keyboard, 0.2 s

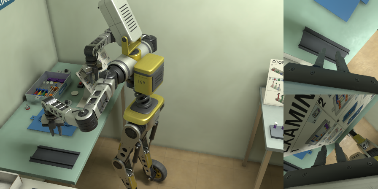R -312 1084 1568, 0 100 0, 80 0 60, 26. L -473 1157 1178, -1 100 0, 100 1 4, 29. Base. Camera 2105, -1 61 79, 100 1 0

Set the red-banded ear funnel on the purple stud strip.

B 3 -1 -7.3
